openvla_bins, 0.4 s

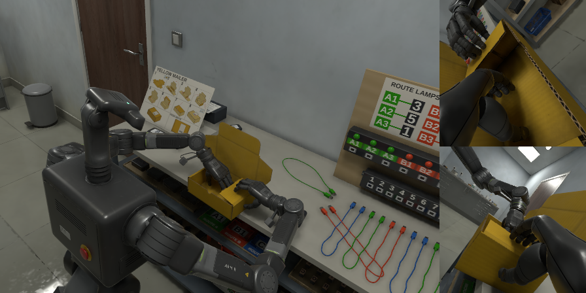R 85 197 1339, -58 30 76, -48 -88 -1, 57, tips 15 11 125, 21 82 125, 4 83 125, -12 83 121, -28 86 109. L -10 175 1455, 7 77 64, -74 -39 55, 71, tips 15 -2 124, 21 -88 125, 4 -89 125, -13 -90 122, -27 -90 109. Base. Camera 1805, 7 -84 -54

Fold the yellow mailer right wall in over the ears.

123 126 133 101 142 102 149 128 128 128 128 129 128 128 128 128 128 129 128 128 128 128 128 128 128 128 128 128 182 128 128 128 128 128 128 128 128 128 128 128 128 128 128 128 128 128 128
